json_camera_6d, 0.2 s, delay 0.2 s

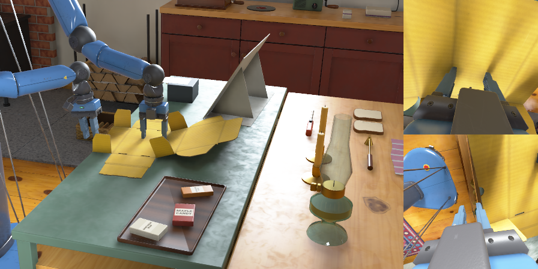R -388 -1 1965, 12 93 35, 96 -2 -28, 26. L -170 3 1998, -3 92 40, -98 -9 15, 65. Base. Camera 819, 3 -92 -40
{"right": {"position": [-0.388, -0.001, 1.965], "rotation": [0.257, -0.367, 0.894, 0.959, -0.015, -0.283], "gripper": 0.026}, "left": {"position": [-0.170, 0.003, 1.998], "rotation": [-0.175, 0.387, -0.905, -0.984, -0.093, 0.150], "gripper": 0.065}, "base": [0.000, 0.000, 0.000]}

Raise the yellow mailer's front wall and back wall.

{"right": {"position": [-0.382, 0.027, 1.977], "rotation": [0.174, -0.387, 0.905, 0.911, -0.285, -0.297], "gripper": 0.026}, "left": {"position": [-0.172, 0.015, 2.005], "rotation": [-0.172, 0.389, -0.905, -0.985, -0.092, 0.148], "gripper": 0.064}, "base": [0.000, 0.000, 0.000]}
